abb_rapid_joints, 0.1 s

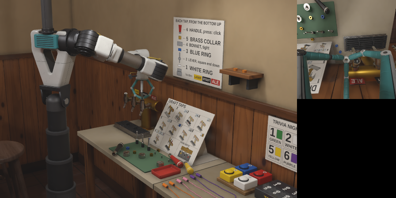R joints 56 44 -65 105 67 -96 29, 561 -225 233, 0 0 -100, 91 41 0, 16, tips 0 -15 167, 12 7 168, -13 7 167. Torso joints 528. Base. Camera -1596 -1310 882, 87 42 -25, 43 -90 0
MoveAbsJ [56.0,44.3,-64.9,104.7,67.0,-95.9,29.4], vmax, fine, tool0;
g_MoveTo 16.2;
Set_thumb [0.0,-14.7,166.8];
Set_index [12.1,6.7,168.0];
Set_middle [-13.1,7.2,166.8];
Set_torso [527.6];
Set_base [0.0,0.0,0.0];

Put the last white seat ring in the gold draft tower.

MoveAbsJ [60.0,39.3,-65.2,97.7,67.8,-97.4,23.8], vmax, fine, tool0;
g_MoveTo 1.4;
Set_thumb [0.0,-12.4,165.8];
Set_index [9.7,4.8,167.1];
Set_middle [-10.7,5.8,166.0];
